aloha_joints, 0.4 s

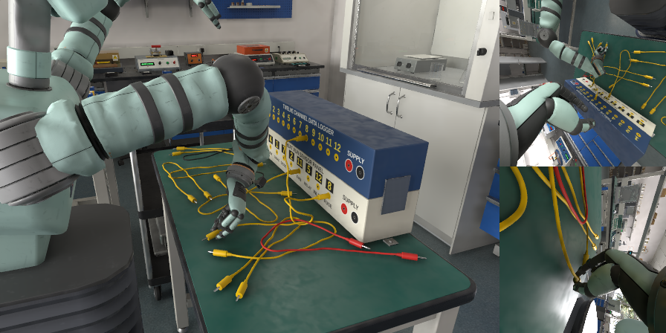R joints 119 20 -123 85 -79 116 -75, 377 -75 19, -64 7 -77, -8 -100 -2, 0, tips 10 32 104, 19 49 106, 6 37 54. L joints 151 83 -94 98 154 -96 -27, 471 220 431, 55 27 -79, 0 95 32, 8, tips 12 -25 104, 13 -54 105, 6 -37 63. Torso joints 176. Base. Camera 218 -733 458, 31 87 -39, 94 -34 -1
[2.637, 1.453, -1.647, 1.708, 2.695, -1.683, -0.465, 0.10, 0.012, -0.025, 0.104, 0.013, -0.054, 0.105, 0.006, -0.037, 0.063, 2.083, 0.357, -2.138, 1.479, -1.377, 2.019, -1.311, 0.00, 0.010, 0.032, 0.104, 0.019, 0.049, 0.106, 0.006, 0.037, 0.054, 0.176, 0.000, 0.000, 0.000]

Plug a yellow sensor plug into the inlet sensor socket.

[2.638, 1.454, -1.647, 1.710, 2.696, -1.683, -0.463, 0.10, 0.012, -0.024, 0.105, 0.013, -0.054, 0.105, 0.005, -0.037, 0.062, 2.149, 0.429, -2.111, 1.516, -1.325, 2.080, -1.287, 0.00, 0.014, 0.038, 0.102, 0.015, 0.041, 0.103, 0.006, 0.038, 0.053, 0.177, 0.000, 0.000, 0.000]
